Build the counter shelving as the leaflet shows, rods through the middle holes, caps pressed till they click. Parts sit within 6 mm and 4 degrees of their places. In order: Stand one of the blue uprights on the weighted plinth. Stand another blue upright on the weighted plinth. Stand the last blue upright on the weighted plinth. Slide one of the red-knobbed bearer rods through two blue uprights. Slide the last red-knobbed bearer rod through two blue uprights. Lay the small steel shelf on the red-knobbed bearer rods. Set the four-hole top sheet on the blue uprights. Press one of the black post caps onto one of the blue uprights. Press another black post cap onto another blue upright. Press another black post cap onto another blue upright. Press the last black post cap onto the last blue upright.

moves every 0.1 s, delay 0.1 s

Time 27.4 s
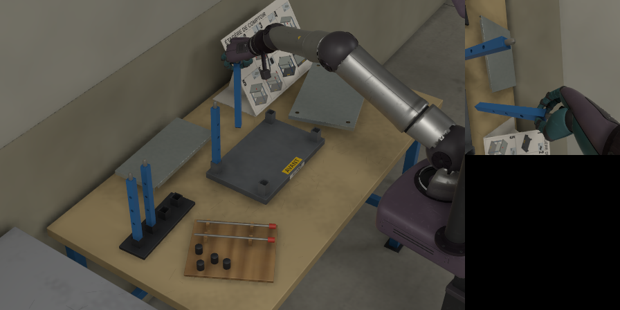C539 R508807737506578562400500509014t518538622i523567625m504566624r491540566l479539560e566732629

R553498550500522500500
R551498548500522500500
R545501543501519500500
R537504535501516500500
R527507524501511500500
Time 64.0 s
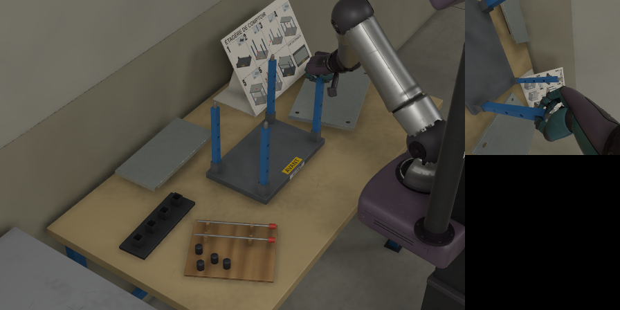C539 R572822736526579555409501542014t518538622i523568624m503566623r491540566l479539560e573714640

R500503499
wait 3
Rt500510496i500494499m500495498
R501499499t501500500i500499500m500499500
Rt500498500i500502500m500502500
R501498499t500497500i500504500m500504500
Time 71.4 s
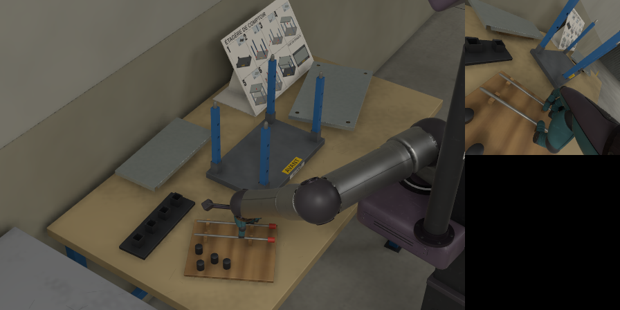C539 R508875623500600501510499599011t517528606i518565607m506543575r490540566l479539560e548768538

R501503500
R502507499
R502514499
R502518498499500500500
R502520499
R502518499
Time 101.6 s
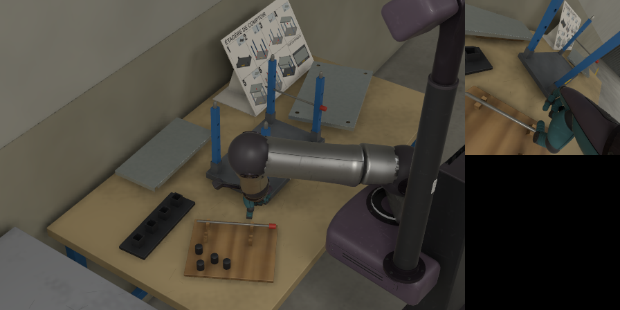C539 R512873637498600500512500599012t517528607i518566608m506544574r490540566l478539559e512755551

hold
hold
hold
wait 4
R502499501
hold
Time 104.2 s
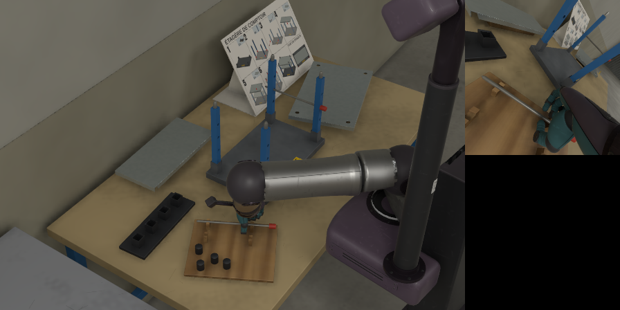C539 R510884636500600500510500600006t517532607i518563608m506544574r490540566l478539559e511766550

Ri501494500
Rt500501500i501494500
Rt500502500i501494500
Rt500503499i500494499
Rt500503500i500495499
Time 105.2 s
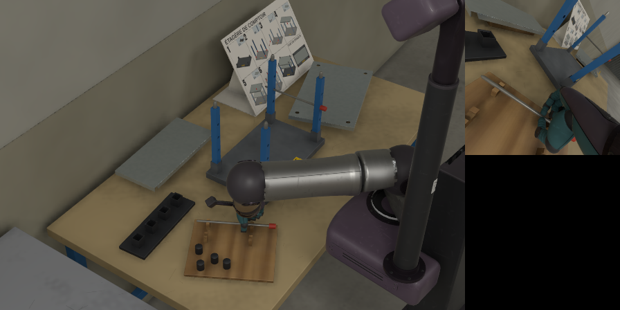C539 R510884636500600500510500600000t518535606i519553607m506544572r490540564l479539557e511766550

Rt500506498m500500497r500500497
Rm500500497r500500497l500501498
Rm500500497r500500497l500500498
Rt501506497m500500497l500500498
Rm500500497r500501497l500501498
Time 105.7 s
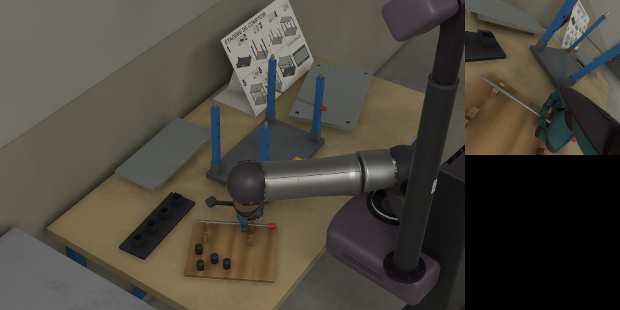C539 R510884636500600500510500600000t517536606i519552608m506544566r490540559l479540553e511766550

hold
Rm500500498l501499501
Rl501499501
hold
Rl501499501
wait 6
R501497500
R501493500
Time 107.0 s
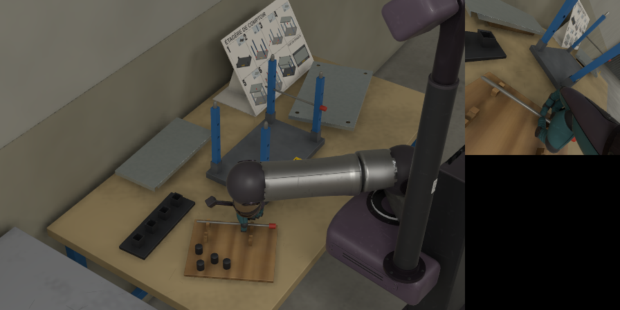C539 R510884636500600500510500600000t518536606i519552608m506544564r490541557l479539554e511766550

R501486500
R501480500
R502476500
R502475500
R501479500
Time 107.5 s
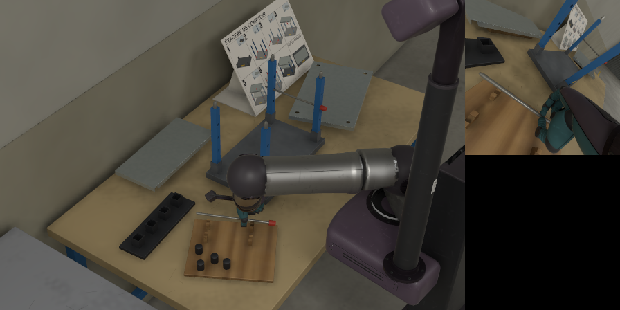C539 R510877636500600500510500600000t518536606i519552608m506544564r490541557l479539554e512759550

R501484500
hold
hold
hold
hold
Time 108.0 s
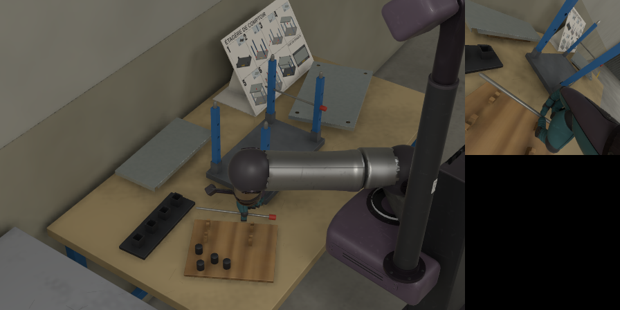C539 R510873636500600500510500600000t518536606i519552608m506544564r490541557l479539554e512756549

B499499500
B493495500
B482488500
B469480500
R504497500 B459474501
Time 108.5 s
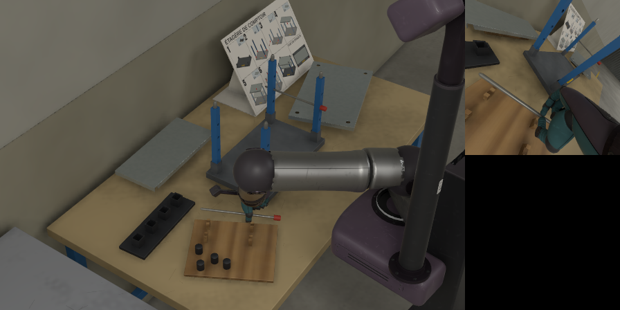C539 R516873635500600500510500600000t518536606i519552608m506544564r490541557l479539554e516756548

B454471501
B453470500
B456472500
B463476500
B474483500
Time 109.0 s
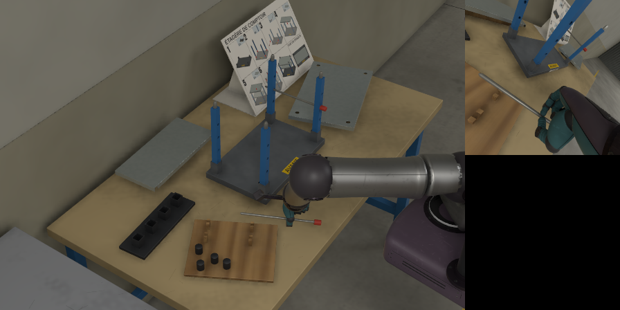C539 R547873629500600500510500600000t518536606i519552608m506544564r490541557l479539554e549756542

B487492500
hold
hold
hold
hold
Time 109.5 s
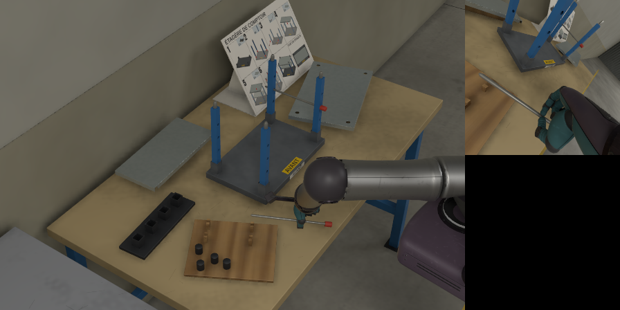C539 R549873628500600500510500600000t518536606i519552608m506544564r490541557l479539554e552756541

hold
hold
hold
R501499501
R503495503500502500500
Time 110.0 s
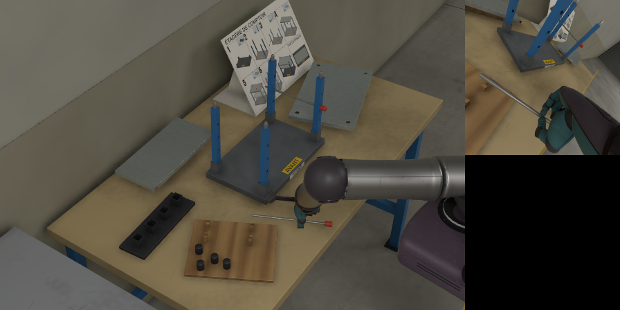C539 R550873628500600500510500600000t518536606i519552608m506544564r490541557l479539554e552756541

R506490507500506500500
R511482515500511500500
R515474522500517500500
R519466530500522500500
R521460534500526500500
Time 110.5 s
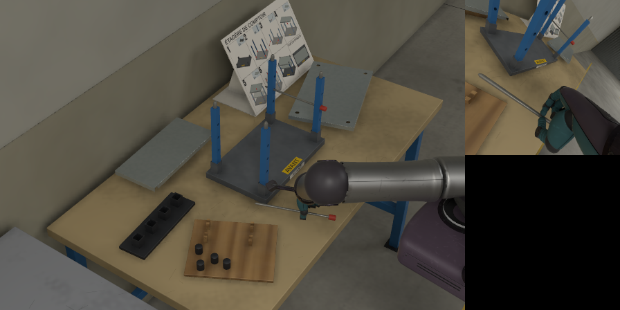C539 R554866635500600500526500597000t518536606i519552608m506544564r490541557l479539554e553757540

R522460534500526500500
R521463532500524500500
R517471525500519500500
R512479518500513500500
R508488510
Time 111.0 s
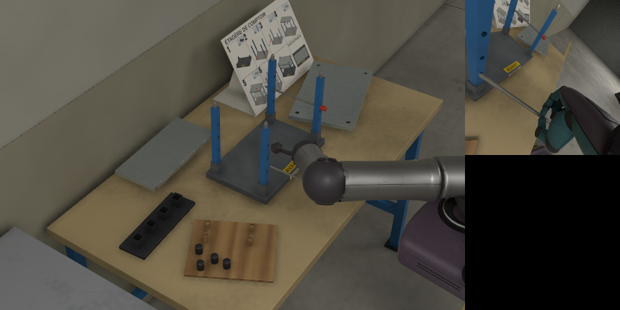C539 R561852646500600500554500584000t518536606i519552608m506544564r490541557l479539554e552758544

hold
R502497501500501500500
hold
hold
hold
hold
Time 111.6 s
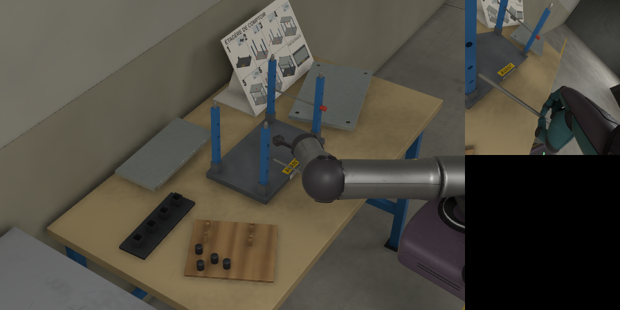C539 R562851647500600500556500583000t518536606i519552608m506544564r490541557l479539554e552758544

R501500501499501499500
R499500502498502497500
R497500504497504495500
R495500505496505494500
R495500505496505494500
R497500504497504495500
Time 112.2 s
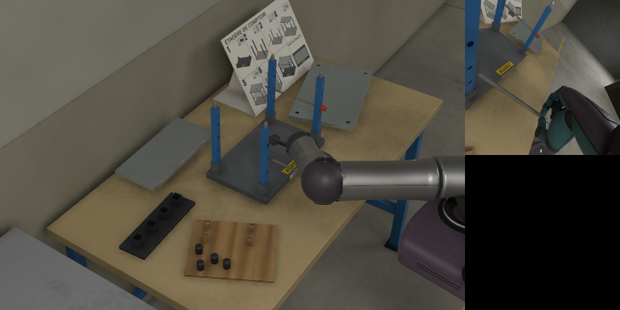C539 R561851648504600497559500581000t518536606i519552608m506544564r490541557l479539554e551761546

R499500502498503497500
hold
hold
R501499500
hold
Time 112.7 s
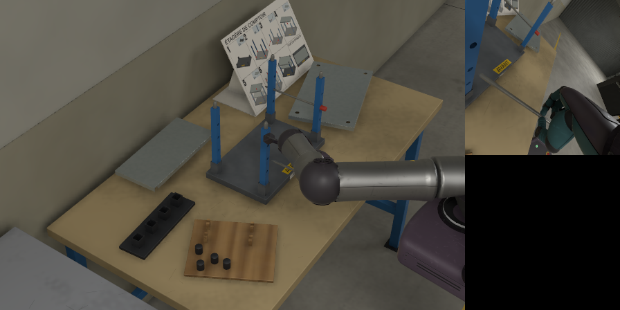C539 R560851649508599494562499578000t518536606i519552608m506544564r490541557l479539554e551764548

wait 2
R500499501500499500500
R498498502500498500500
R497498503
R496498504
R496498504
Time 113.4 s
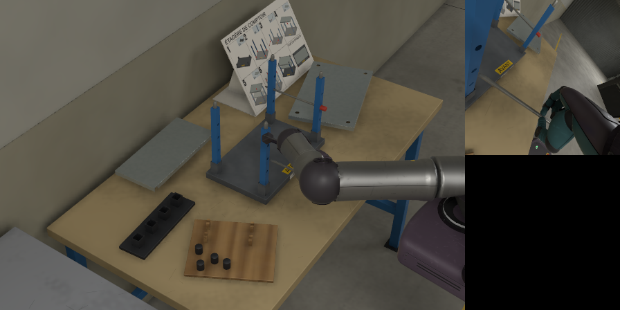C539 R558851650509599494561499579000t518536606i519552608m506544564r490541557l479539554e551763549

R496499504
R495499503
R496499503
R496499503
R496500504
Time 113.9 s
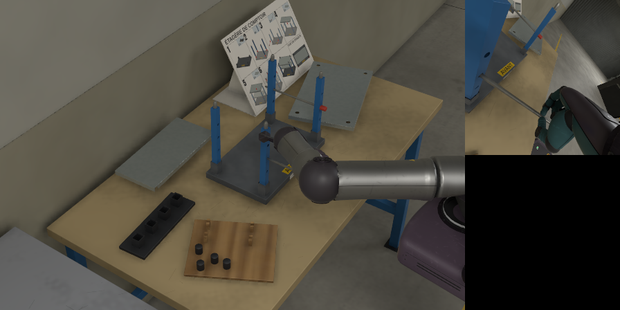C539 R556851651509599494561499579000t518536606i519552608m506544564r490541557l479539554e551764550

R496500503
R498499503
hold
R500499501
hold
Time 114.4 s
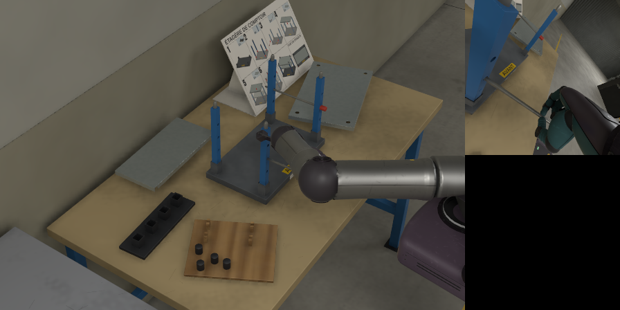C539 R555851652509599494561499579000t518536606i519552608m506544564r490541557l479539554e551765551

hold
hold
R499499502e500504500
R495499505e500504503
R488499509
R482499514
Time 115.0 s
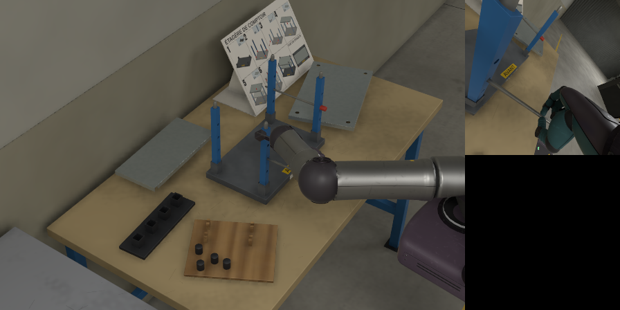C539 R553851653509599494561499579000t518536606i519552608m506544564r490541557l479539554e551766553

R477499517
R474500519
R473500519
R473500519e502513524
R474499519500499501500
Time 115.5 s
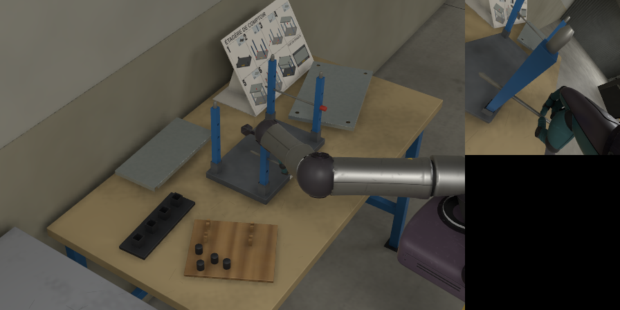C539 R543851660509599494561499579000t518536606i519552608m506544564r490541557l479539554e551768559

R476499518
R481500514
R486499510
R492499506
R497499503
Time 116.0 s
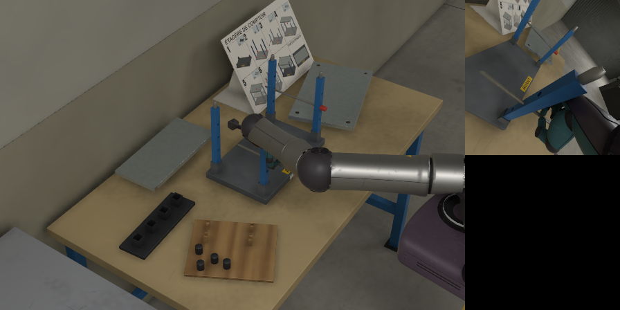C539 R535851666509599494560500580000t518536606i519552608m506544564r490541557l479539554e552772568

hold
hold
hold
Rt500503499i500497499l500500501
Rt500500501i500499500l500500501
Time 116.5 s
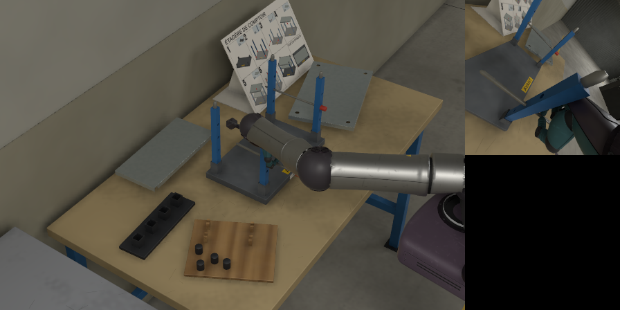C539 R534851666508599494560500580000t518536606i519552608m506544564r490541557l479539554e552772569

Rt500498500i500502500l501500500
Rt500496500i500504500l501500500
Rt500491499i499514499m500500502r500500502l500500501
Rt499488500i498517499m500500506r500500504l500500503
Rt499493501i498512499m500499507r500499503l500500503
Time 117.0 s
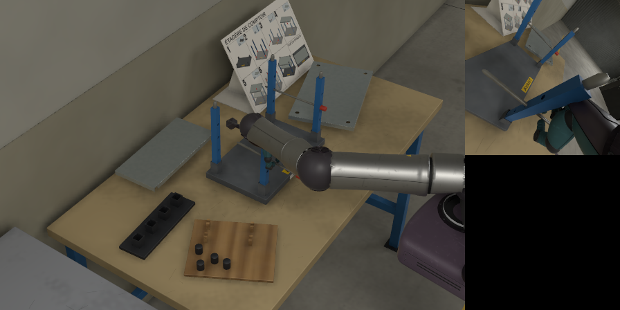C539 R534851666508599494560500580014t517526606i518566608m506544566r491541559l479539555e552772569

Rt500498500m500500506r499501504l500500503
Rm500500505r499500504l500500503
Rr500501503l500500502
Rr500500502
Rr500500502
R502498500
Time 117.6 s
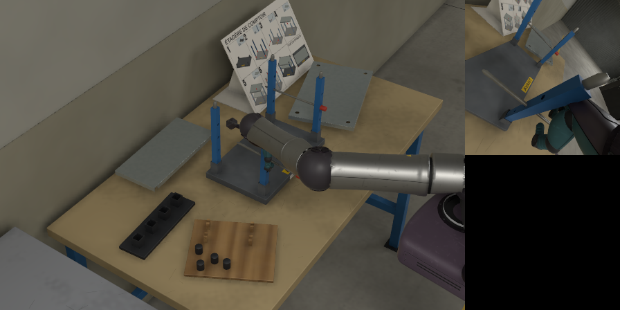C539 R534851666508599494560500580018t517524606i517570607m506543574r490541565l479538559e552772569

R503496499r500499501
R504492498
R507488496501500501500
R510486493503500504500
R515487490505500508500
R520490486508499512500
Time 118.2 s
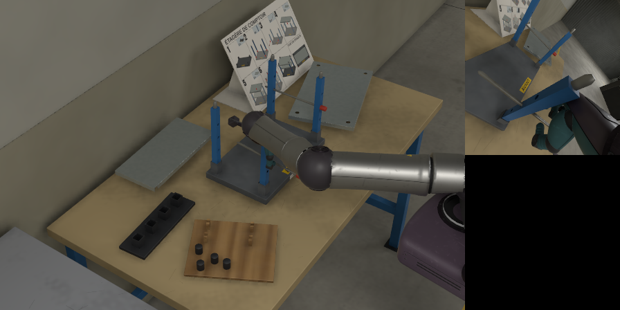C539 R536848665506600496560500580018t517524606i517570607m506543574r490540566l479538559e551768564

R525495483511498516500e499483454
R528499481514498520500e501481454
R530502481516498521500
R530503481516499521500
R528503483515499519500
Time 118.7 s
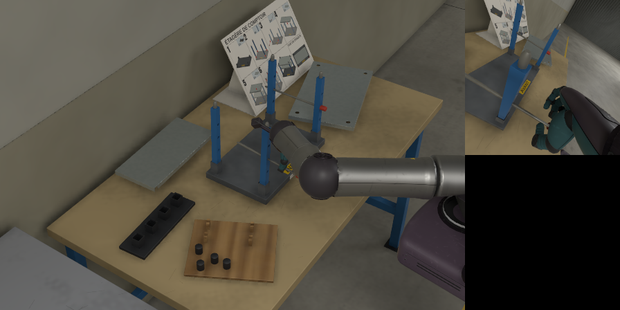C539 R544847659481597512558501582018t517524606i517570607m506543574r490540566l479538559e551759548

R524502486512499516500
R518501489509499512500
R512499493506500507500
hold
hold
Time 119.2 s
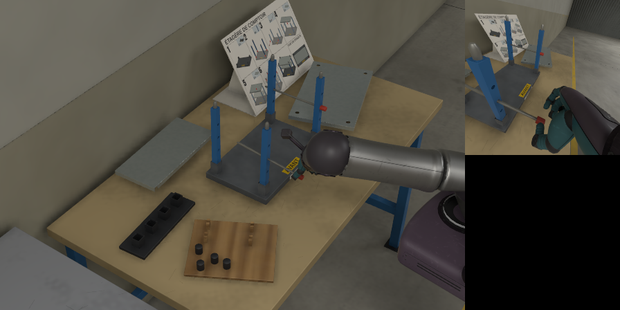C539 R551847654463590525557500582018t517524606i517570607m506543574r490540566l479538559e554744552

R502499499501500501500
hold
hold
hold
hold
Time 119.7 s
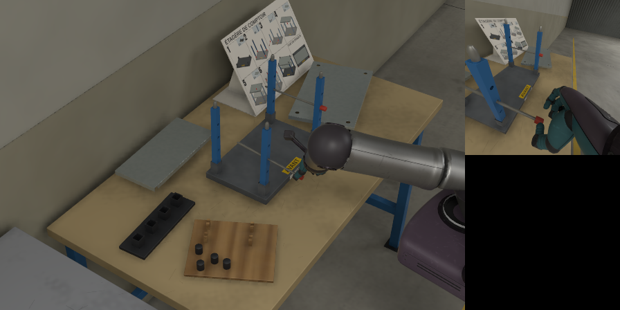C539 R551847654463589526557500582018t517524606i517570607m506543574r490540566l479538559e554742552

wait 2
R501503501
R501506501
R501511502
R500515502
R500516502
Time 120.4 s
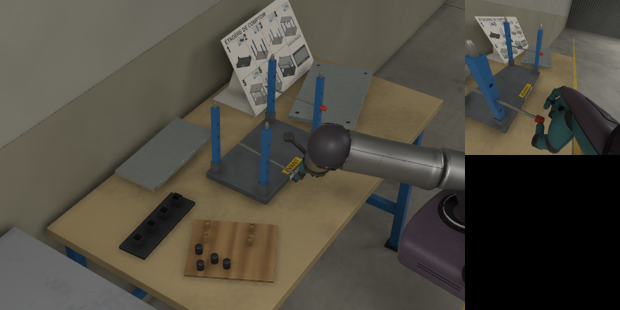C539 R551850654463589526557500582018t517524606i517570607m506543574r490540566l479538559e554743553

R500516501
R501513500
R502509500
hold
hold
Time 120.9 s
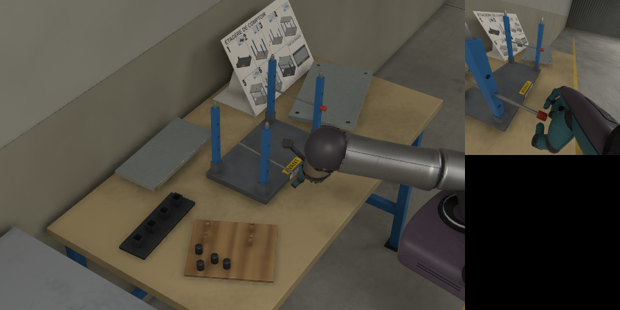C539 R551855655463589526557500582018t517524606i517570607m506543574r490540566l479538559e553747556

hold
R501500500
hold
hold
Rt500505500i500495500
hold
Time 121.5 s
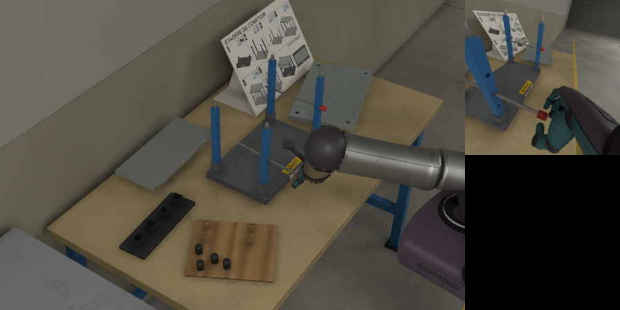C539 R551856655463589526557500582016t517525606i517569607m506543574r490540566l479538559e553748556

Ri500495500
Ri500495500
Rt500501500i500495500
Rt500502500i500495500
Rt500503500i500495500
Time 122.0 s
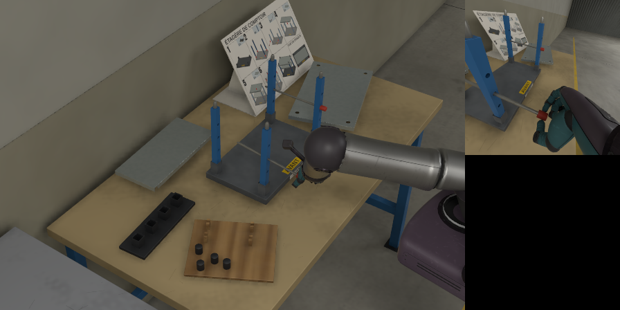C539 R551856655463589526557500582008t517530606i518561608m506543574r490540566l479538559e553748556

Rt500503500i500495500
Rt500504500i500495500
Rt500501499i500498499l500501500
Rt501503498i501497497m500500498r500501498l500501498
Rt501505497i501495496m500500497r500500497l501501497
Rm500500497r500500497
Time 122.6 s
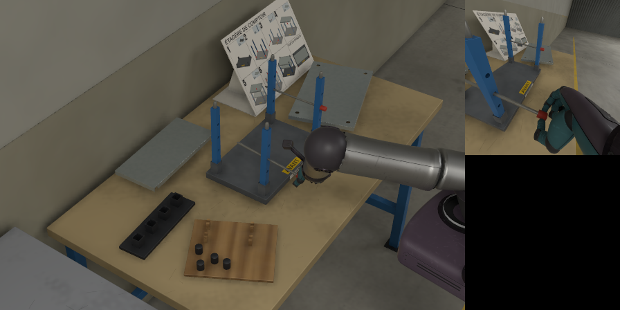C539 R551856655463589526557500582003t518533606i518559608m506543572r490541564l479539557e553748556

Rt500505498i501493497m500500497r500500497l501501498
Rm500500497r500500497l500500498
Rm500500497r500500497l500500498
hold
Rm500500497r500501497l500501498
Rl501499500
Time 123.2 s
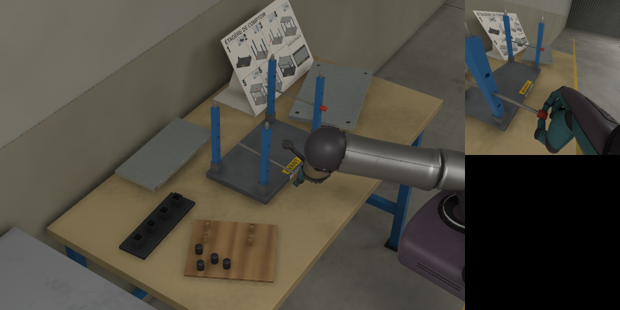C539 R551856655463589526557500582003t518533606i518558608m506543568r490540560l479540554e553748556

Rl501499500
Rr500500499
Rl501499500
hold
Rl501499501
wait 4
R500496501
R497493503
R493490505
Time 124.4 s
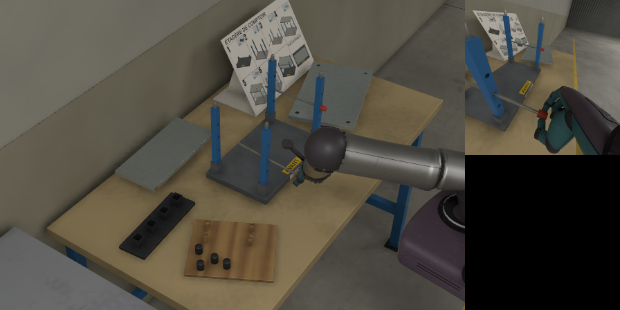C539 R550855655463589526557500582003t518533606i518558608m506543565r490541558l480538554e553748556

R490489508
R486492510
R484495512
R482498513
R483499513
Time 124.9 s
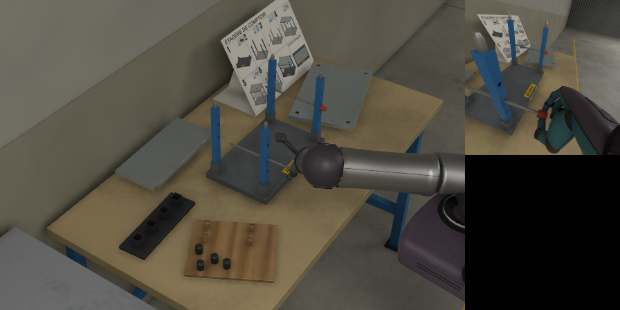C539 R545852659463589526557500582003t517533606i518558608m506543565r490541558l480538554e552754551

R485499511
R488499508
R493499505
hold
hold
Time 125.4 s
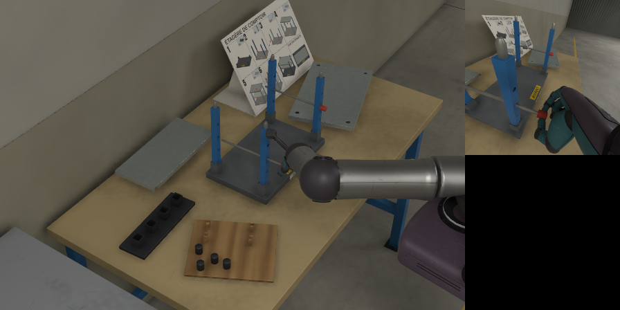C539 R539852662463589526557500582003t517533606i518558608m506543565r490541558l480538554e551762549

hold
R500499501
R499499501
R498499501
R498500501
hold
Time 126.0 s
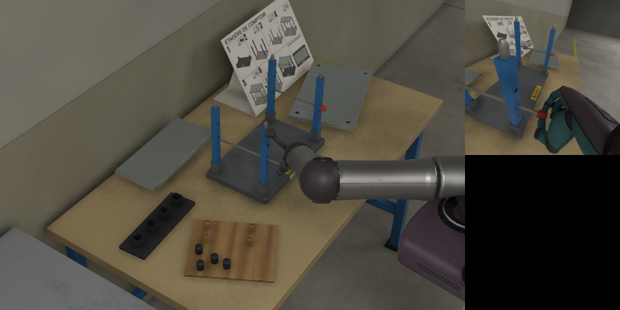C539 R538852663463589526557500582003t517533606i518558608m506543565r490541558l480538554e551763549

R500499501
hold
hold
hold
hold
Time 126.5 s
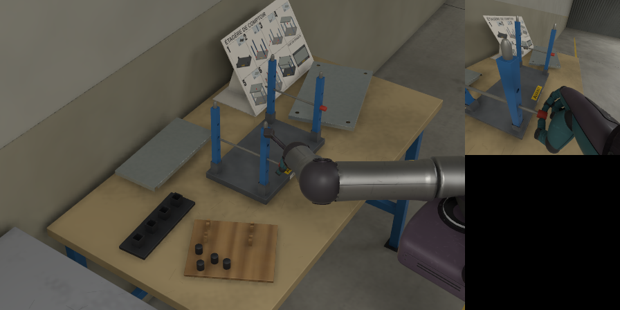C539 R538852663463589526557500582003t517533606i518558608m506543565r490541558l480538554e551764549

R500500501
R498500501
R497500502
R496499503
R495499504
R495499504
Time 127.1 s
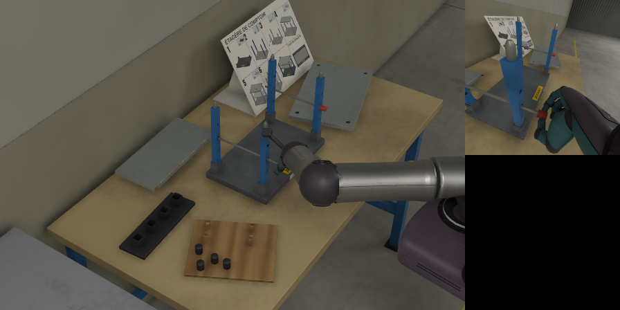C539 R537852664463589526557500582003t517533606i518558608m506543565r490541558l480538554e551765549

R495499504
R496499504
R502499499
R502499499
hold
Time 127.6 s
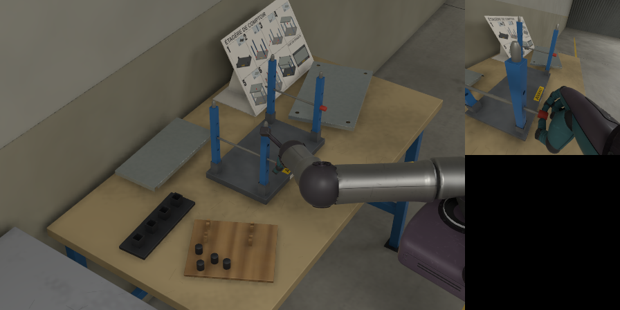C539 R536852664463589526557500582003t517534606i518559608m506543565r490541558l480538554e551767550

hold
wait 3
R502499499
R503499498
R503499497
hold
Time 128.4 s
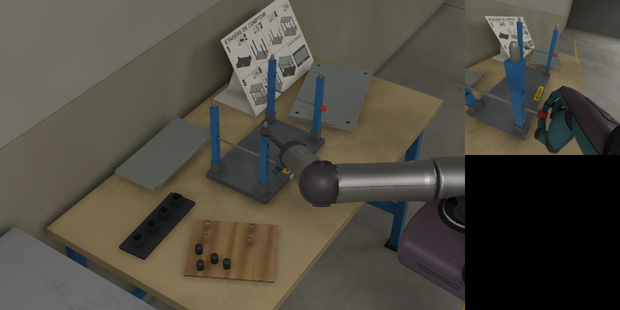C539 R536852664462589526557500582003t517533606i518559608m506543565r490541558l480538554e551766549

R500499500
R498499502
R496499504
R496499505
R496499505
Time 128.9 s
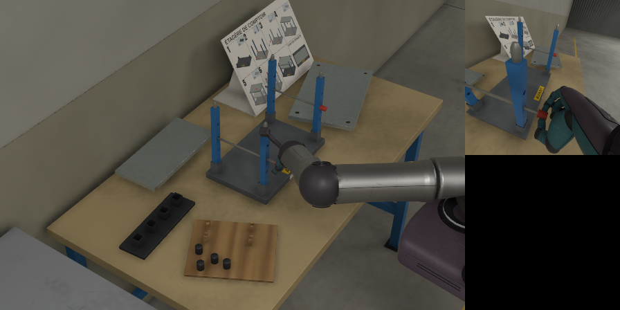C539 R535852665463589526557500582003t517533606i518559608m506543565r490541558l480538554e551767549

R496499504
R496499503
R498499503
R499499502
hold
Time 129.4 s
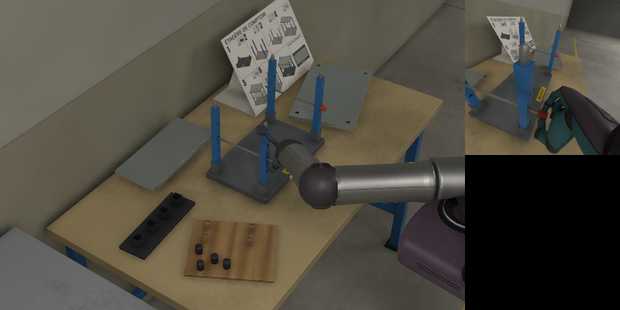C539 R533852666463589526557500582003t517533606i518559608m506543565r490541558l480538554e551768550

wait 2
R499499501
R497499503
R494499506
R492499508
R492500508
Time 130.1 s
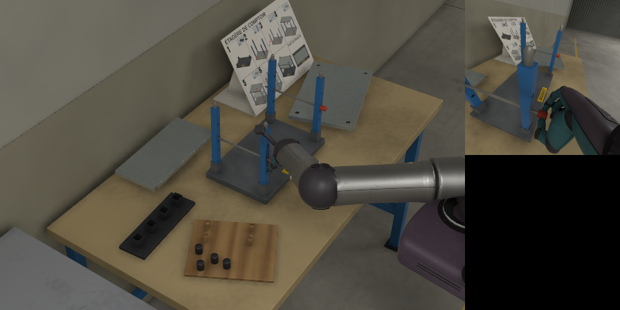C539 R532852667462589526557500582003t517533606i518559608m506543565r490541558l480538554e551769551

R493500506
R496499504
hold
hold
hold
